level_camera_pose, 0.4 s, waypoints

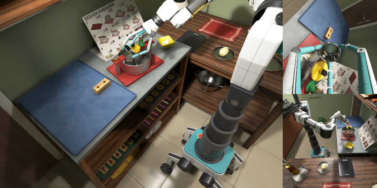R -99 647 829, -72 67 -19, -63 -53 57, 64, tips 0 -38 199, 33 20 199, -34 20 199. Base. Camera 1677, -4 78 63, 100 5 0
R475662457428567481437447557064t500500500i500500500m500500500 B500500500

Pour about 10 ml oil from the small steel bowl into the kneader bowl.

R475659459448584487425462554050t500510498i486492497m516492497
